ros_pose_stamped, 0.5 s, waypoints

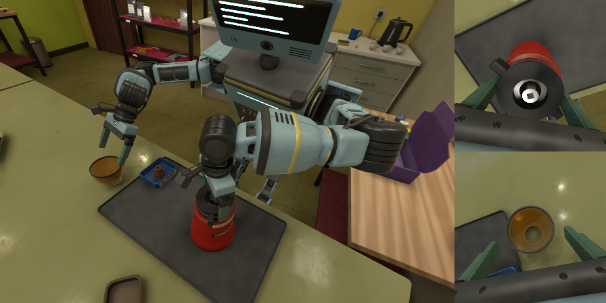R 610 -284 123, 57 -3 -82, -5 -100 0, 110. L 559 117 166, 0 0 -100, -50 -87 0, 97. Base. Camera 821 310 633, -62 -40 -67, -60 80 7
right_pose: {position: {x: 0.6104, y: -0.2835, z: 0.1232}, orientation: {x: 0.953, y: -0.027, z: 0.302, w: 0.006}}
right_gripper: {position: 0.1100}
left_pose: {position: {x: 0.5587, y: 0.1167, z: 0.1655}, orientation: {x: 0.966, y: -0.260, z: -0.001, w: 0.002}}
left_gripper: {position: 0.0966}
base: {forward: 0.0000, left: 0.0000, turn_left: 0.000}

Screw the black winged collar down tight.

right_pose: {position: {x: 0.6110, y: -0.2831, z: 0.1230}, orientation: {x: 0.953, y: -0.026, z: 0.302, w: 0.007}}
left_pose: {position: {x: 0.5592, y: 0.1176, z: 0.1554}, orientation: {x: 0.852, y: -0.524, z: -0.001, w: 0.002}}
left_gripper: {position: 0.0700}
base: {forward: 0.0000, left: -0.0001, turn_left: 0.000}
